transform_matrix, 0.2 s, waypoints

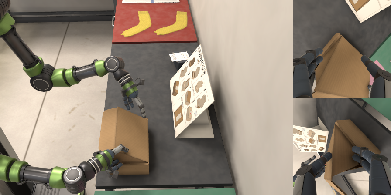R 548 -137 133, 53 54 -65, -52 -40 -75, 50, tips 0 -34 145, 12 33 147, -12 33 146. L 615 96 164, 22 -21 -95, 55 -78 30, 96, tips 0 57 146, 12 -56 146, -12 -56 146. Base. Camera 635 -803 1151, 2 70 -71, 100 -4 -1
right matrix: 0.671 -0.520 0.528 0.548 -0.738 -0.403 0.541 -0.137 -0.069 -0.753 -0.654 0.133; gripper: 0.050; thumb: 0.000 -0.034 0.145; index: 0.012 0.033 0.147; middle: -0.012 0.033 0.146
left matrix: 0.806 0.549 0.222 0.615 0.589 -0.780 -0.210 0.096 0.058 0.300 -0.952 0.164; gripper: 0.096; thumb: 0.000 0.057 0.146; index: 0.012 -0.056 0.146; middle: -0.012 -0.056 0.146
base: 0.000 0.000 0.000

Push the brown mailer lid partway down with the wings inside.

right matrix: 0.671 -0.520 0.529 0.547 -0.738 -0.401 0.542 -0.137 -0.070 -0.754 -0.653 0.133; gripper: 0.047; thumb: 0.000 -0.032 0.146; index: 0.012 0.032 0.147; middle: -0.012 0.032 0.146
left matrix: 0.853 0.515 0.086 0.645 0.513 -0.857 0.045 0.076 0.097 0.006 -0.995 0.163; middle: -0.012 -0.057 0.146
